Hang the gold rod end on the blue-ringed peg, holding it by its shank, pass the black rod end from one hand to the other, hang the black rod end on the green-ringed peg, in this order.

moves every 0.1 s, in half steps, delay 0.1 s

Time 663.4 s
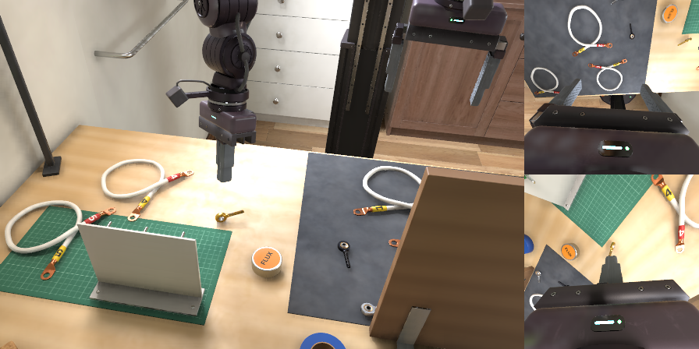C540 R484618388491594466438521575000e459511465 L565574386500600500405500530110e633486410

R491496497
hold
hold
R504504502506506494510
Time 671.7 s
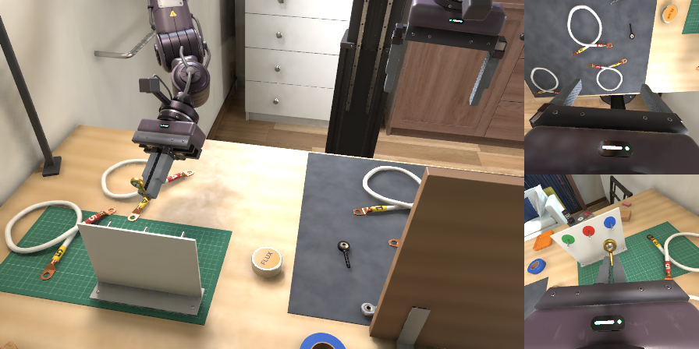C540 R455615372477540411406513530005e450529482 L565574386500600500405500530110e633486410

R472518475474474529500e532576491
R483524473481482519500e540572481
R490526473489490509500e540556477
R497524478
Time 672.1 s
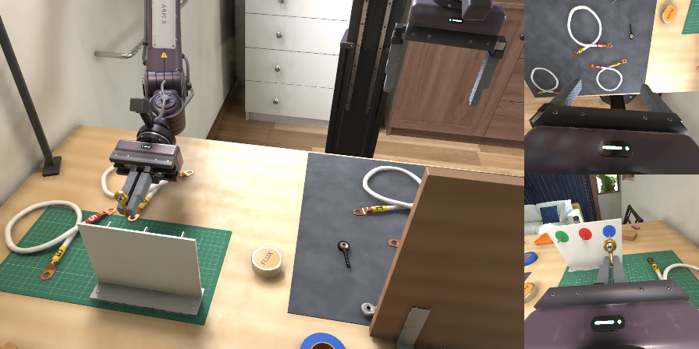C540 R449620366485524404401501516005e457543479 L565574386500600500405500530110e633486410

R501512487
hold
hold
hold
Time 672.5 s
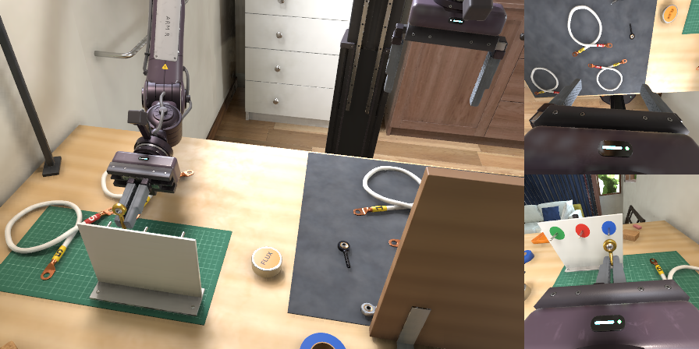C540 R449622364485524404401501516005e459546477 L565574386500600500405500531110e633486410

hold
R503498501
R503498498501498502500
R502496492
R502492484
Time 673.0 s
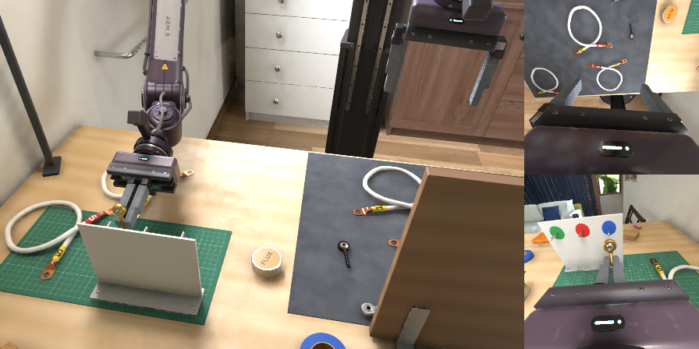C540 R449622364486524404401500515005e459546477 L565574386500600500405500530110e633486410

R501492480501498502500
R500494481
R499494484
R500496488
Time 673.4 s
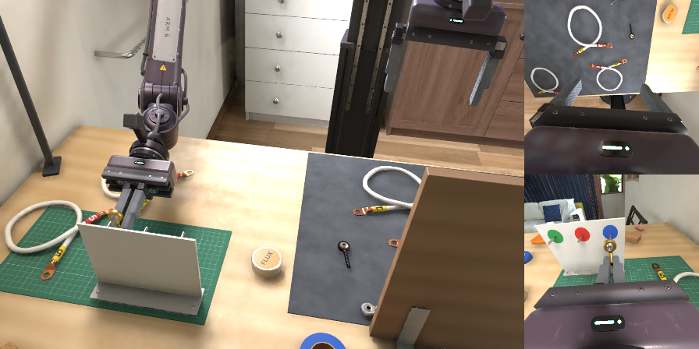C540 R449621359487524404401499514005e462546474 L565574386500600500405500530110e633486410

R500496488
R501498487
R501498487
R500498488
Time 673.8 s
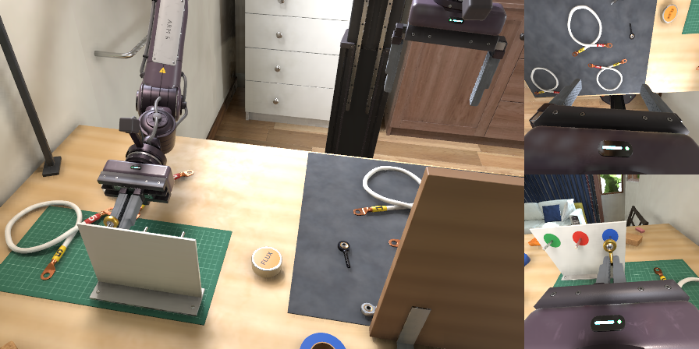C540 R448621356487524404401500514005e464547473 L565574386500600500405500530110e633486410

R500496486
R500496486
R501498490
R501498494
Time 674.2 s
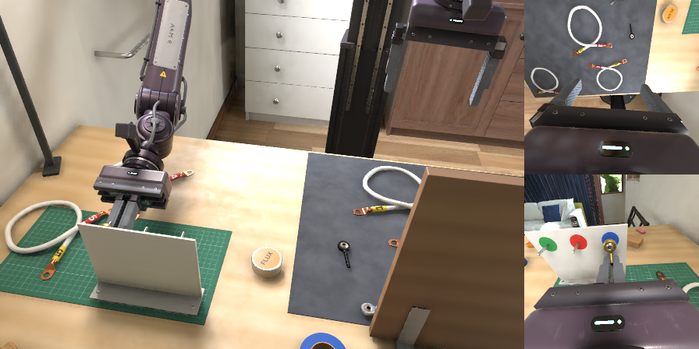C540 R448621352487524404401499514005e467549470 L565574386500600500405500530110e633486410

hold
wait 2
R504498502500500500510
R504498502500500500505
hold
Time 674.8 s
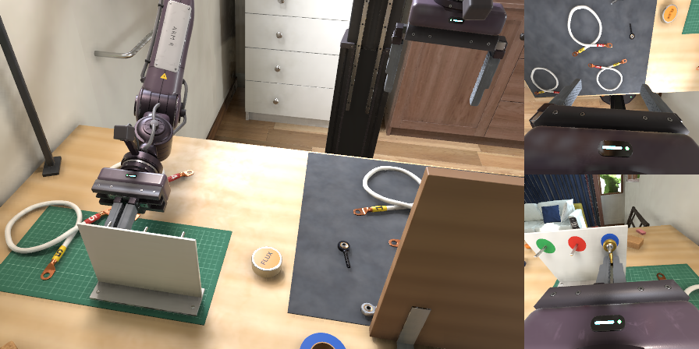C540 R447621351486524404401500514005e468550470 L565574386500600500405500530110e633486410

hold
hold
hold
R501494504501500502504
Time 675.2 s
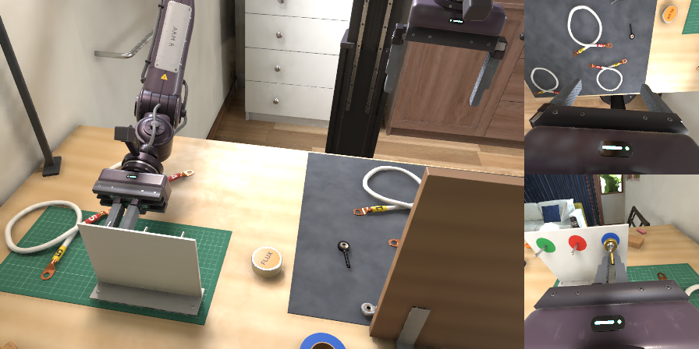C540 R448622351486524404401500514010e468550470 L565574386500600500405500530110e633486410

hold
R503494512500500500509
R506490527
R507482541500500500508
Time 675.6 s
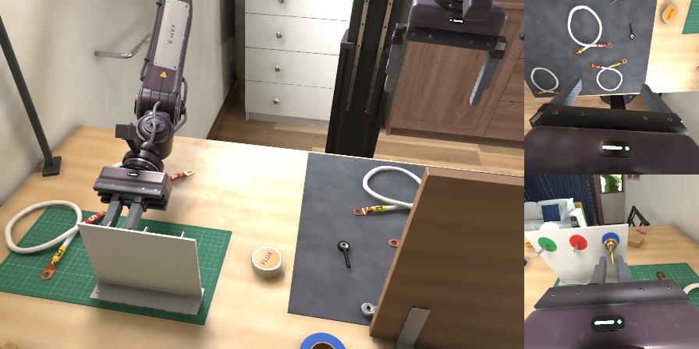C540 R448621354486525404401499514019e465548472 L565574385500600500405500530110e633486410

R512474554
R511468557500500500505
R511468553
R508476535
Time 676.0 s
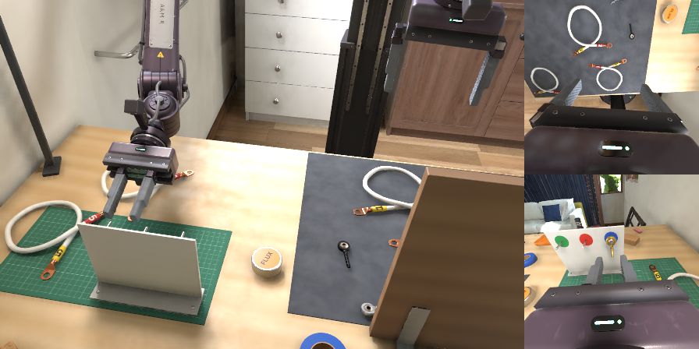C540 R450615365486525404401499514032e454539481 L565574386500600500405500530110e633486410

R505488516
hold
hold
hold
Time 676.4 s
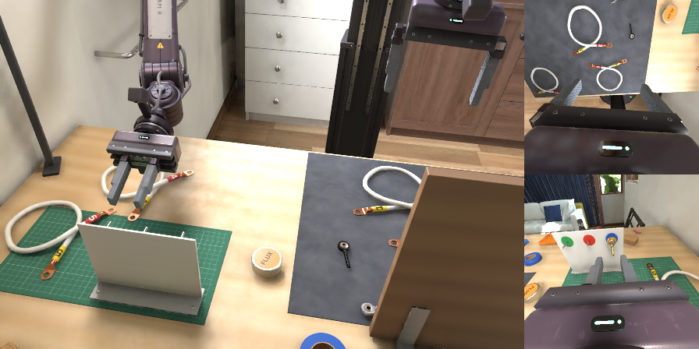C540 R450614367486525404401499514032e453538482 L565574385500600500405500530110e633486410

hold
L492520495496496501487e480496499
L479544485494490502467e462506493
L469562477492486503500e454526487
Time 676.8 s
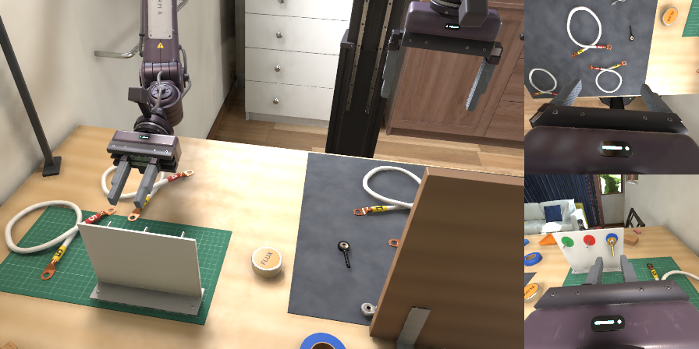C540 R450614367486525404401499514032e453538482 L564577385500600498404501528110e632486410

L464576474491484501460e449544483
L460582471489482502460e442550485
L458584472488482503460e444562487
L460584471488482503473e447578489
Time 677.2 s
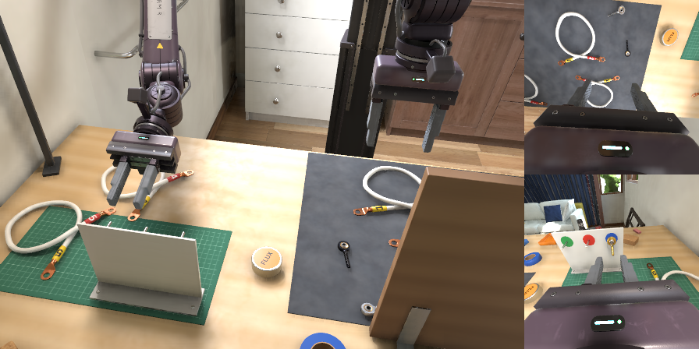C540 R450614367486525404401499514032e453538482 L553597377500600491401501514058e618497406

L460584471488482503486e446588494
L461584473488482503500e448592501
L462582475489484502500e449598509
Re503502491 L470578479491486501500e453592516
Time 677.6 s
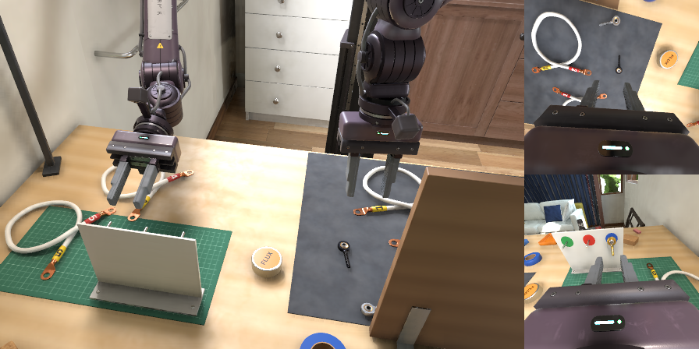C540 R450614367486525404401499514032e453538482 L544616371501599483400501501044e608517406

R501496502 L479572485491490501500e461580521
L490558492494494502500e474560519
L499542498e484548515
L502520499e492526510
